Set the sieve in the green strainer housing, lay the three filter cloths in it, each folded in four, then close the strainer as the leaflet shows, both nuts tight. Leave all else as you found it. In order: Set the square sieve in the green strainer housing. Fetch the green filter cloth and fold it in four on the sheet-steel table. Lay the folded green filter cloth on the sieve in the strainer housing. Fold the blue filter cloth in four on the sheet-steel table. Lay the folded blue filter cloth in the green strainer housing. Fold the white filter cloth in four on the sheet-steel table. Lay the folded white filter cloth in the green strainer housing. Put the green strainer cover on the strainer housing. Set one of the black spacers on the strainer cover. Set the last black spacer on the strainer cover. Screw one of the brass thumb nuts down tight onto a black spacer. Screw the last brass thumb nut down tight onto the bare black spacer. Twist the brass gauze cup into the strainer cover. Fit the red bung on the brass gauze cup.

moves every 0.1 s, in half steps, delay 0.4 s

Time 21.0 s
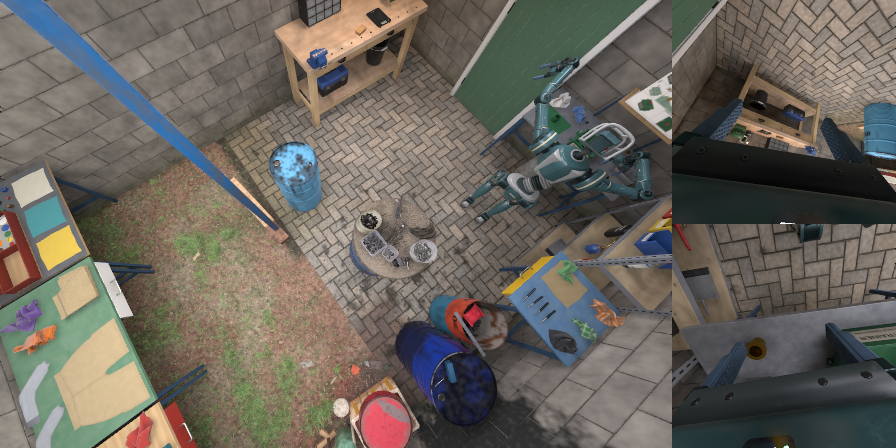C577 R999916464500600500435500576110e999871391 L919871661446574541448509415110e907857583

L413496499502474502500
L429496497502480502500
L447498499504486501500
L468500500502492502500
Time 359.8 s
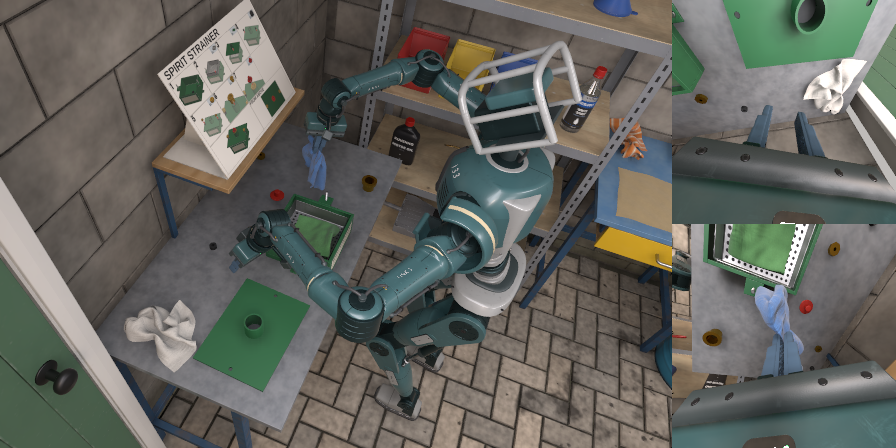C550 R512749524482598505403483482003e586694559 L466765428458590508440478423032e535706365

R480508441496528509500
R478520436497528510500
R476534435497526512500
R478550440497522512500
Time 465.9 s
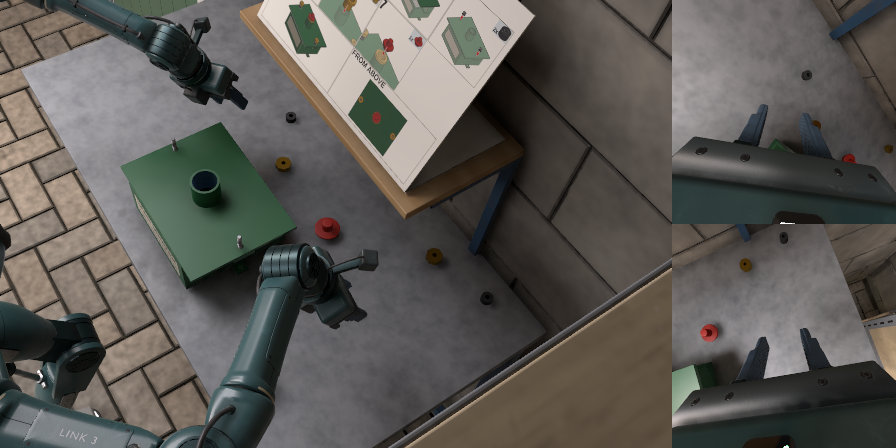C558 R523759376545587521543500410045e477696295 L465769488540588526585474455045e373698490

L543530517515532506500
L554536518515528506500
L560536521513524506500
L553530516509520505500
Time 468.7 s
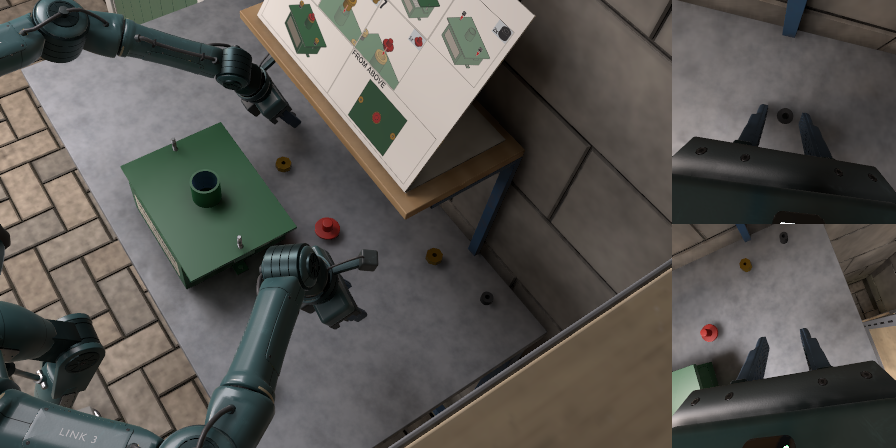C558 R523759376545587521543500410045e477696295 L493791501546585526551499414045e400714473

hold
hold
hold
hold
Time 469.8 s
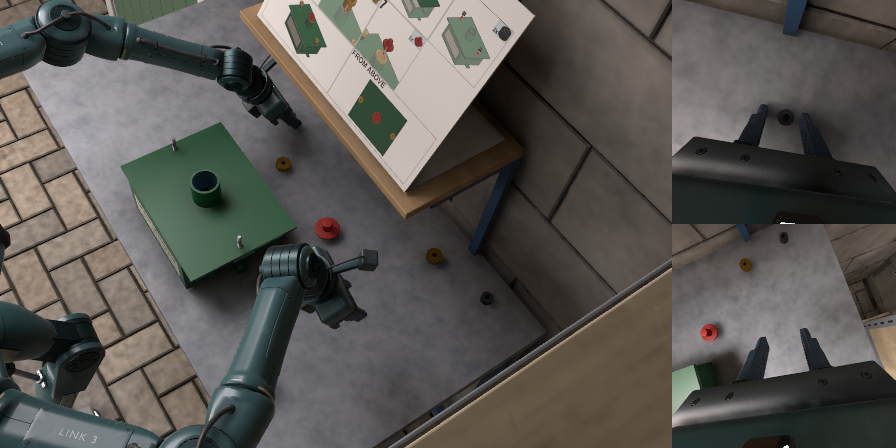C558 R523759376545587521543500410045e477696295 L493792501546585527551499414045e401715472

L500500500500500500494
hold
L500498500500500500494
hold
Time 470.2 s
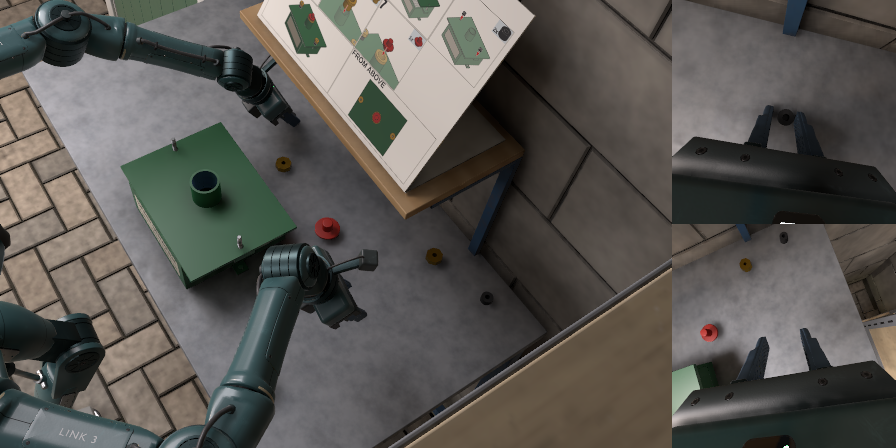C558 R523759376545587521543500410045e477696295 L493792501546585527551499414029e401715472

hold
hold
L491488493500500500494
L478474487
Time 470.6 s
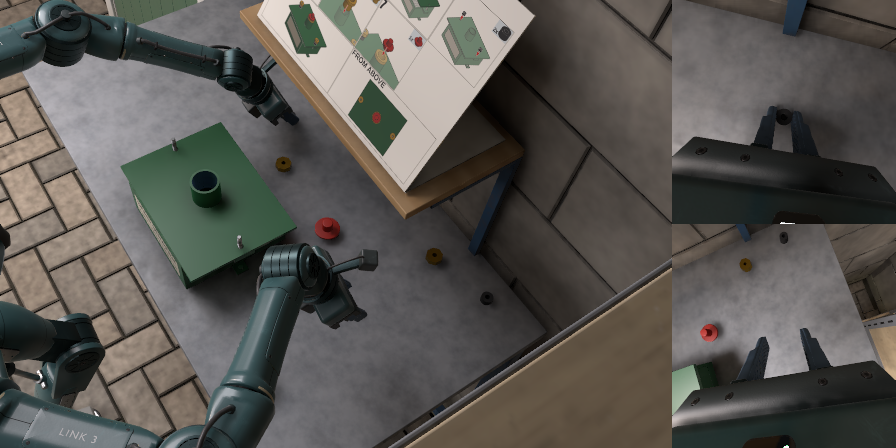C558 R523759376545587521543500410045e477696295 L493792501546585527551499414022e400715473

L463464482502500502500
L452458478
L445458475
L445458475
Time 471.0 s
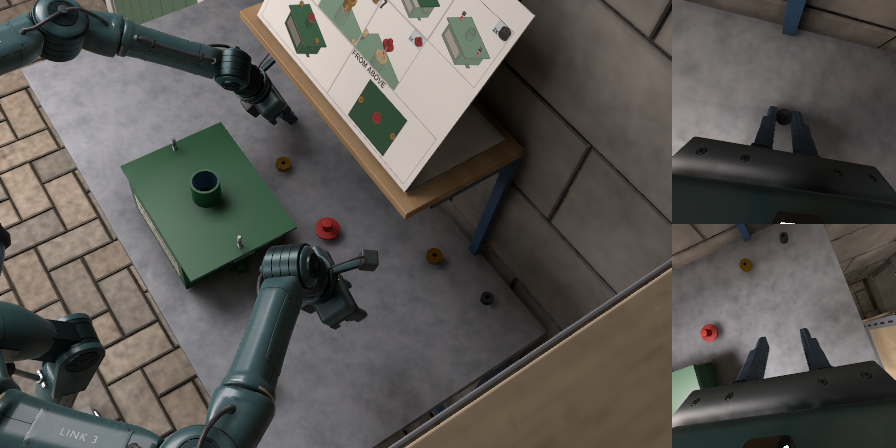C558 R523759376545587521543500410045e477696295 L492790500546585527551499414021e399714474

L447460472
L447460472
L448458470e453470522
L452456467e456472517
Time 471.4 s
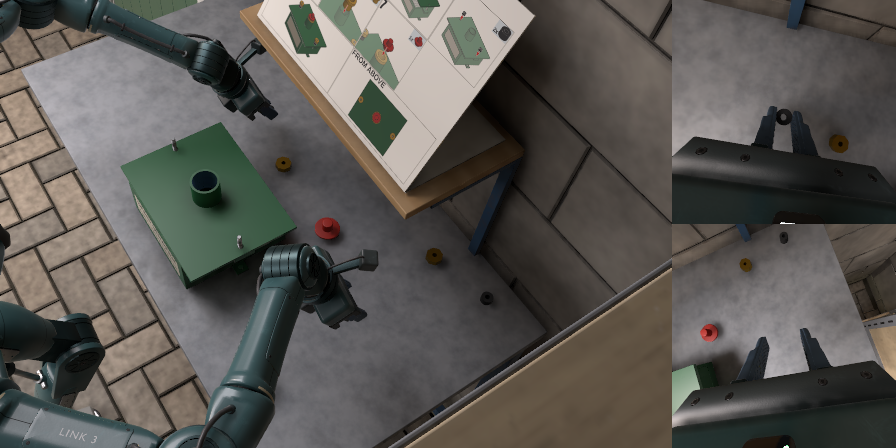C558 R523759376545587521543500410045e477696295 L483782496546585528551501414021e389705483

L454458465e462474512
L456458465500500500500
L453460463
L453464459
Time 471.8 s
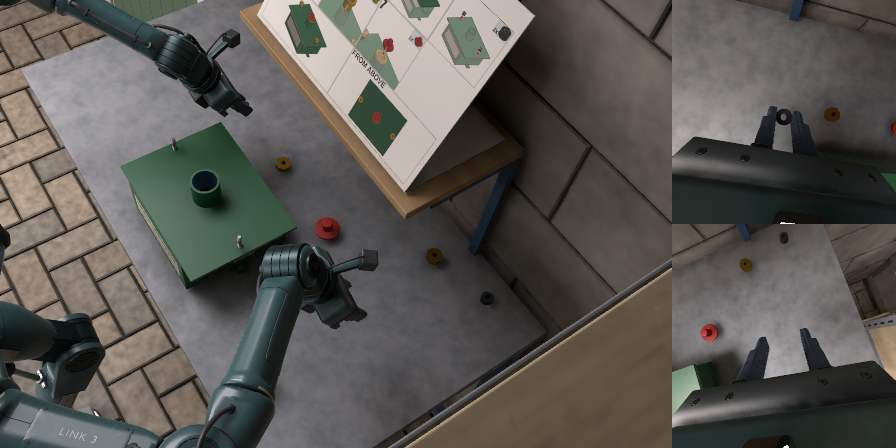C558 R523759376545587521543500410045e477696295 L471773489546585527551500414021e378698488

L454476453
L455484449
L458490452
L461494458
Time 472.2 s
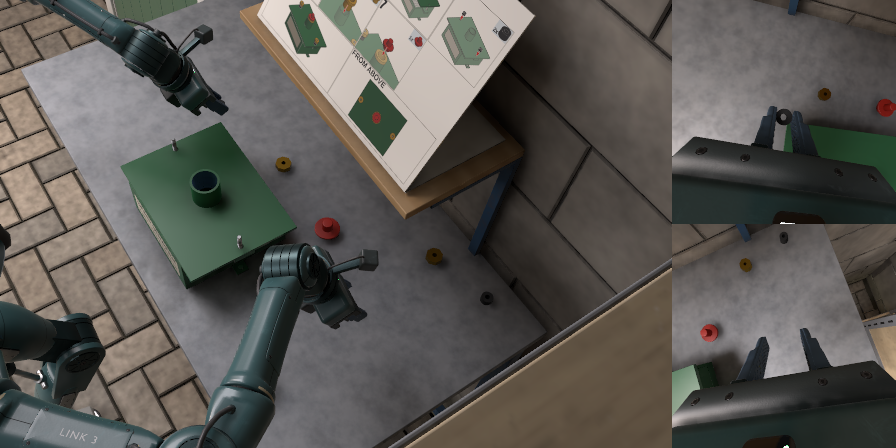C558 R523759376545587521543500410045e477696295 L459762480546585527551500414021e369694491

L470498466
L480498477
L490500487
hold
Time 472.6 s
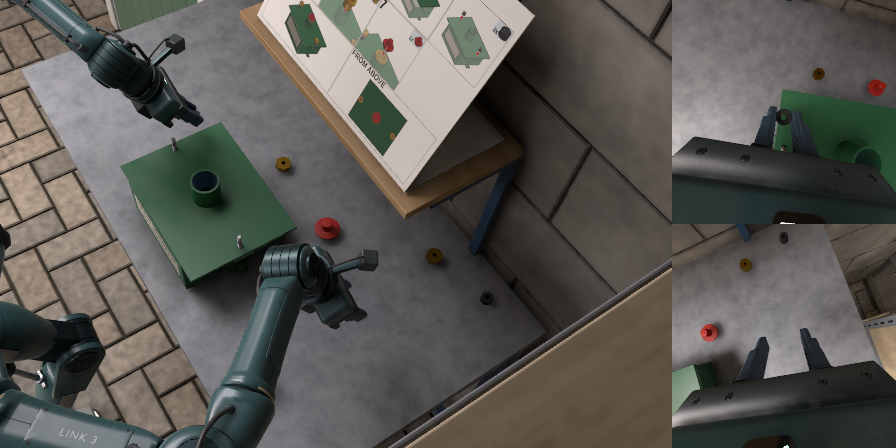C558 R523759376545587521543500410045e477696295 L451759470546585527551500414021e364693492

hold
hold
L498500498
L495500495
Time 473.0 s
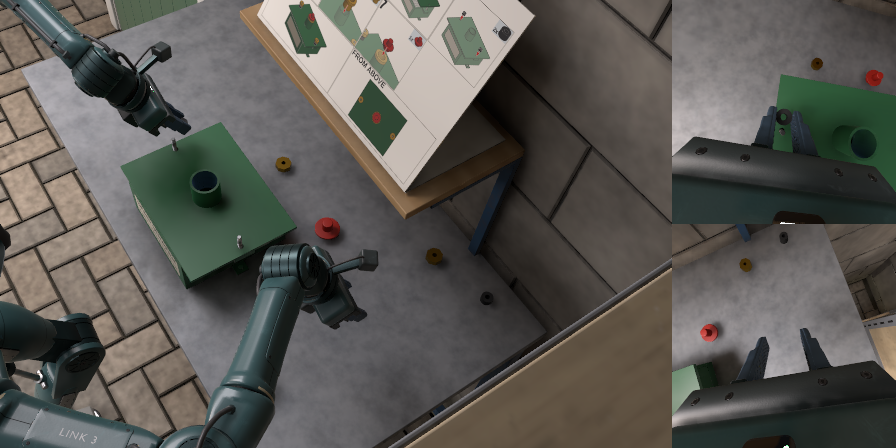C558 R523759376545587521543500410045e477696295 L446759464546585527551500414021e362693492

L493502493
L491502493
L491502493
L493502493
L493502493
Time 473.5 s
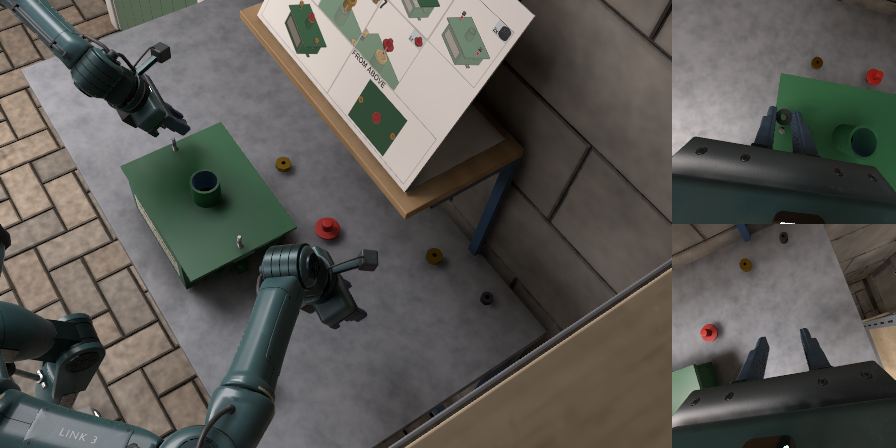C558 R523759376545587521543500410045e477696295 L445759464545585527551500414021e362693492

L492504491
L491504493
L493504493e502496500
L495506497e502494500
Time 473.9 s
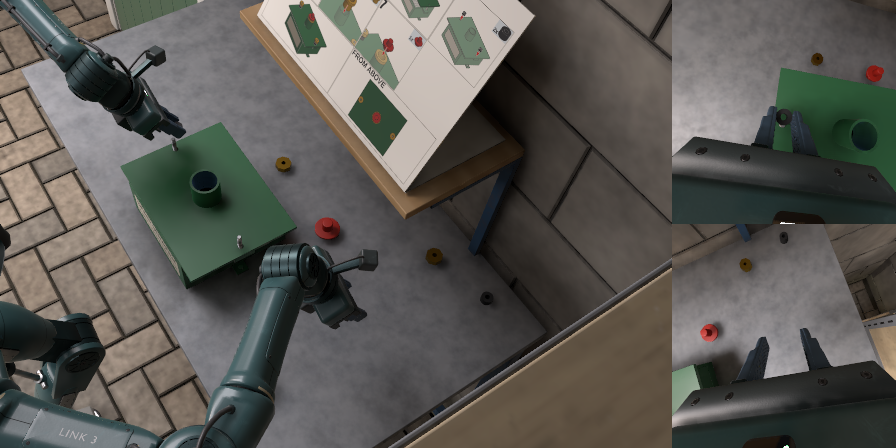C558 R523759376545587521543500410045e477696295 L444759462545585527551500414021e362693492

L500506498
L500506500
L500506500
L500508500
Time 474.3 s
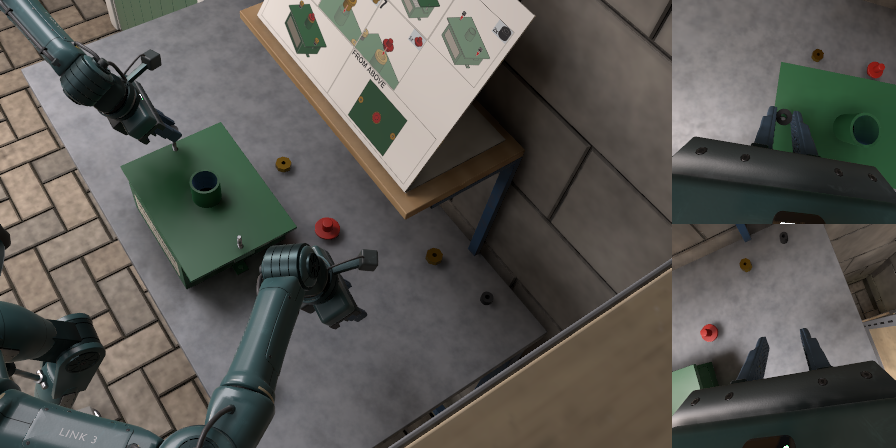C558 R523759376545587521543500410045e477696295 L442760461545585527551500414021e362693492

L500510500
L500510500
L500512500
L500512500
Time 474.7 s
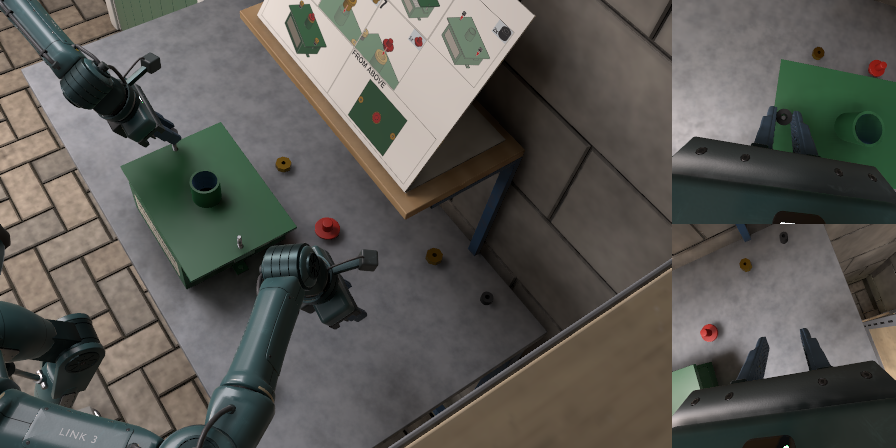C558 R523759376545587521543500410045e477696295 L442761460545585527551500414021e362693492

L500510500
L500510500
L500512500
L500512500
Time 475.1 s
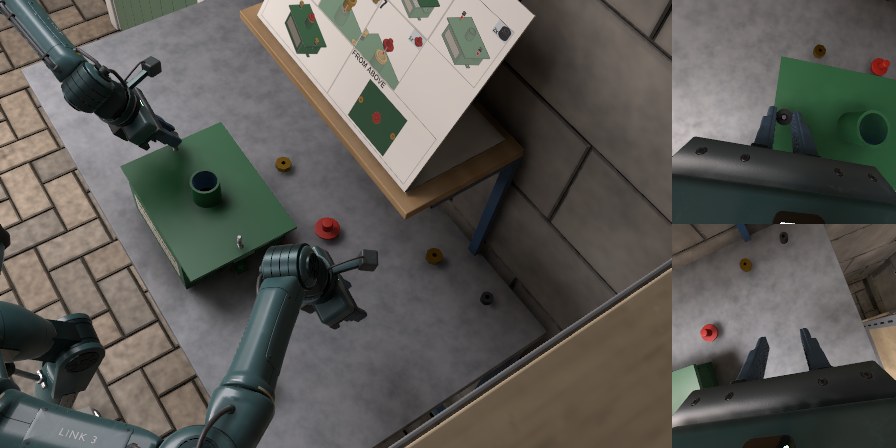C558 R523759376545587521543500410045e477696295 L442764460545585527551500414021e363694492

L500510500
L500510500
L500510500
L500508500
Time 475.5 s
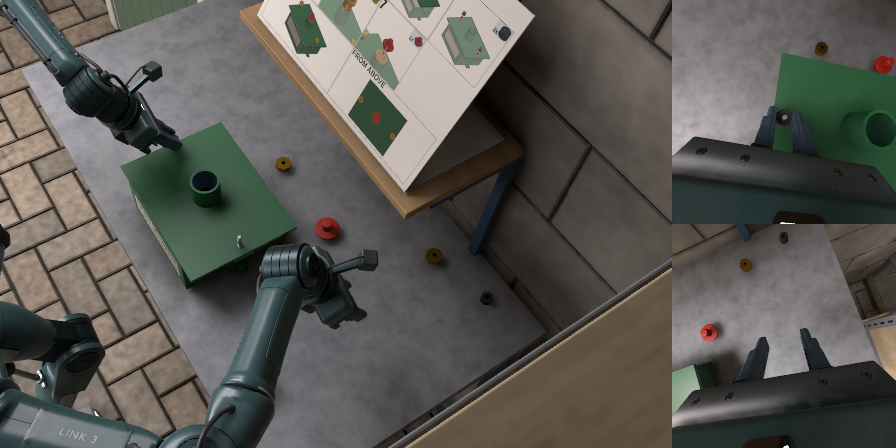C558 R523759376545587521543500410045e477696295 L442766460545585527551500414021e363695492

L500508500
L500508500
L500508500
L500508500
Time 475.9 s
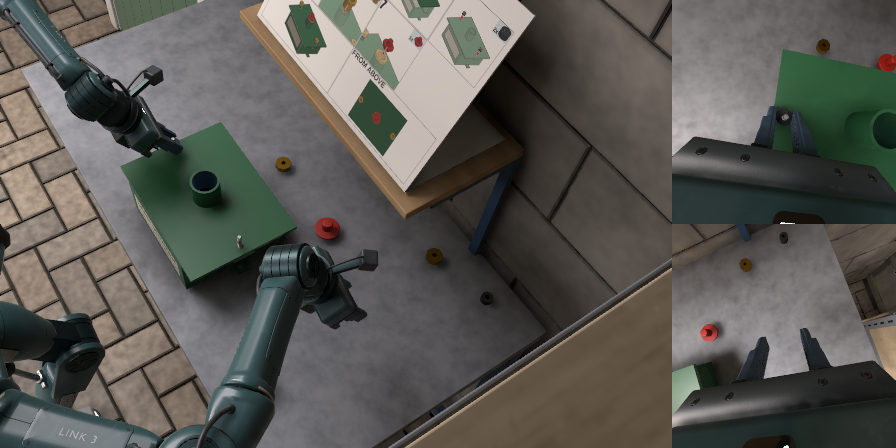C558 R523759376545587521543500410045e477696295 L442768460545585527551500414021e364696492

L500500500
hold
hold
hold
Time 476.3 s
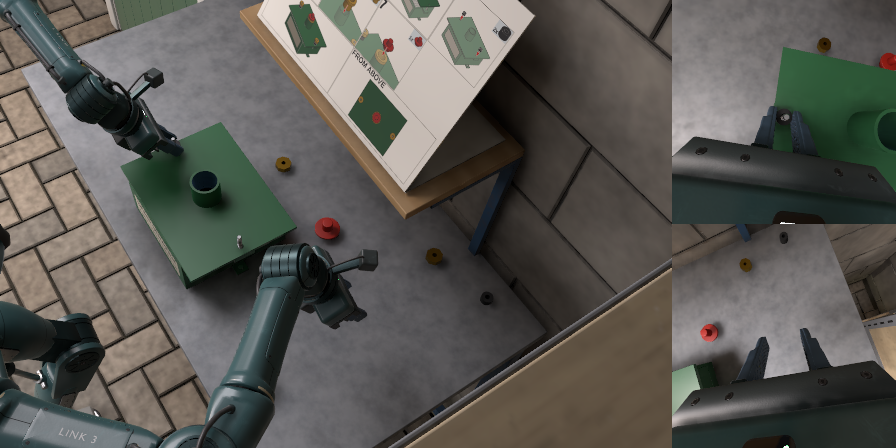C558 R523759376545587521543500410045e477696295 L442770460546585527551500414021e364697492

hold
hold
L500500500500500500519
hold
hold
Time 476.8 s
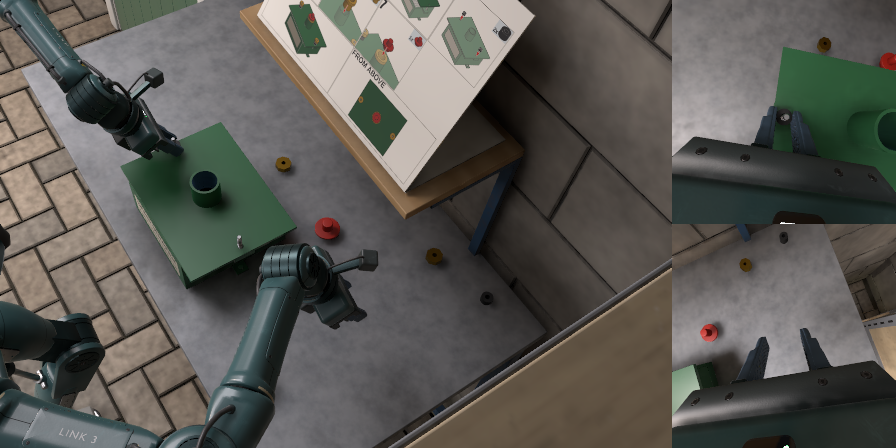C558 R523759376545587521543500410045e477696295 L442770460545585527551500414021e364697492

hold
hold
hold
hold
hold
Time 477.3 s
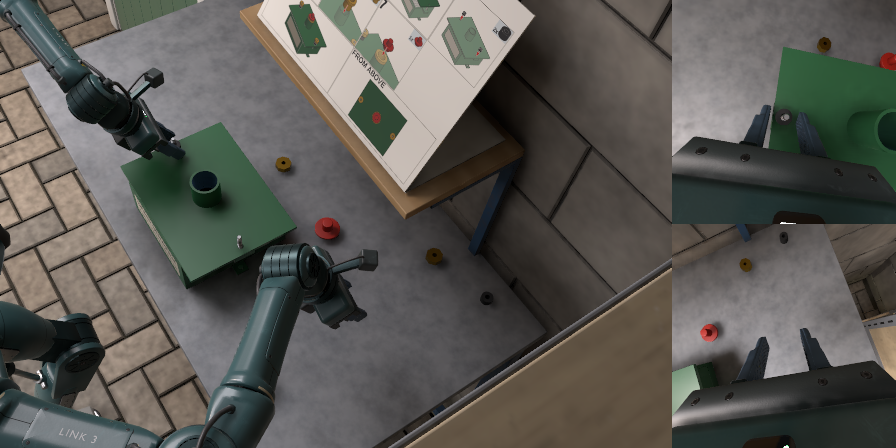C558 R523759376545587521543500410045e477696295 L442770460545585527551500414040e364697492

L498482498
L494460499
L488444502
L479438508
L461450523
L447468537
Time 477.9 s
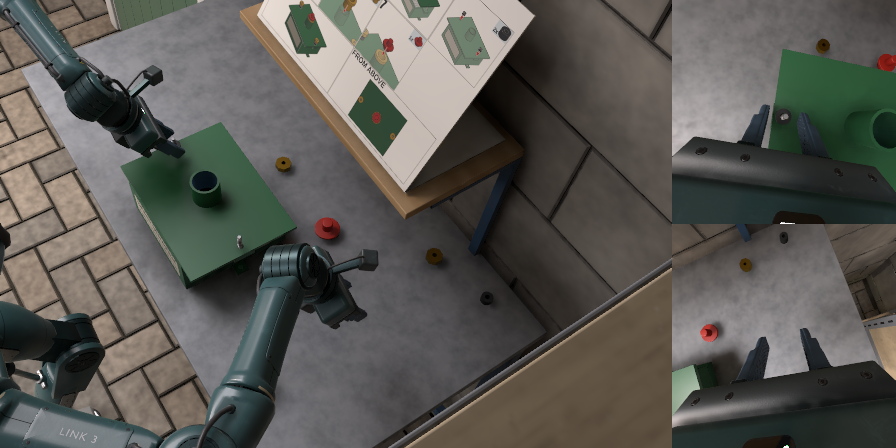C558 R523759376545587521543500410045e477696295 L442768460545585527551500414040e364696492

L440482544
L439488547
L441496548
L442504552
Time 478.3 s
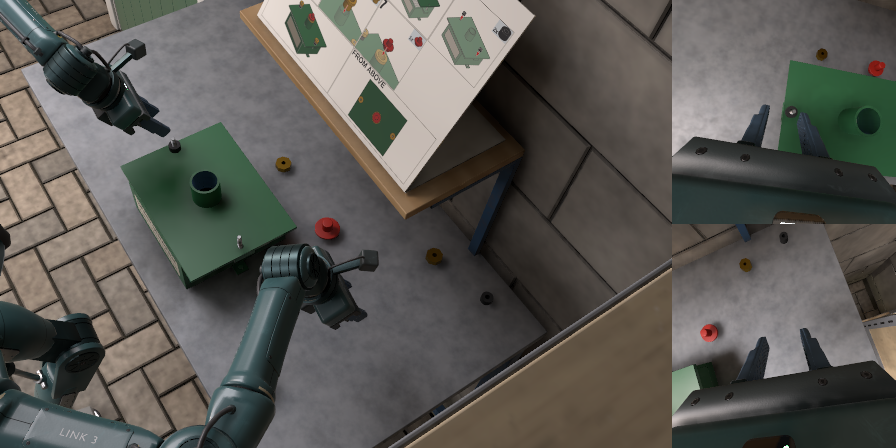C558 R523759376545587521543500410045e477696295 L435755463545585527551500414040e354692493

L444510554
L446512555
L446512555
L448512553e426524457
